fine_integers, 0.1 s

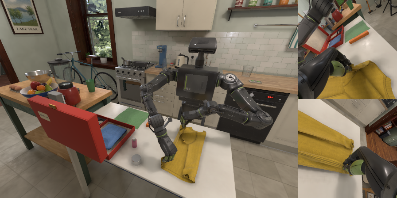R 608 -44 849, 0 -11 -99, 36 93 -10, 0, tips 16 42 125, 22 53 126, 4 47 125, -12 47 122, -28 49 109. L 340 -9 901, -1 -20 -98, -16 97 -20, 0, tips 15 -41 125, 22 -54 126, 4 -48 126, -13 -47 122, -28 -49 110. Base. Camera 1120 65 1469, -82 -36 -45, -41 91 1
60818,-4422,84945,5678,30646,-1660,0,1636,4154,12487,2169,5301,12642,352,4680,12549,-1237,4664,12187,-2811,4923,10877,34003,-939,90090,2488,-30902,3143,0,1519,-4103,12470,2183,-5354,12636,357,-4832,12599,-1294,-4686,12208,-2793,-4902,10963,0,0,0

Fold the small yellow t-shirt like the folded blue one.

60812,-3717,84802,5666,30583,-2191,0,2176,8628,9651,1822,2522,11207,536,3449,11797,-1238,4662,12189,-2795,4910,10871,34101,893,89520,2478,-30822,3707,0,2174,-8598,9669,1872,-2682,11268,592,-3430,11714,-1290,-4760,12200,-2784,-4899,10963,-10,-4,-1
